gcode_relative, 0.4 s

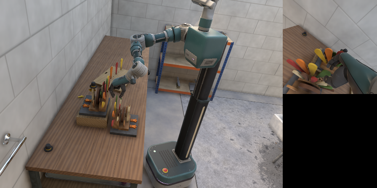R 597 56 229, 2 -3 -100, 89 -46 4, 25, tips 15 26 124, 24 67 125, 6 67 125, -10 40 66, -21 39 59. Base. Camera 947 1086 960, -37 -75 -54, -92 37 13

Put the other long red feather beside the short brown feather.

G91 G1 X-16.5 Y-42.0 Z70.1 A0.0 B0.0 C-1.0 S25.8
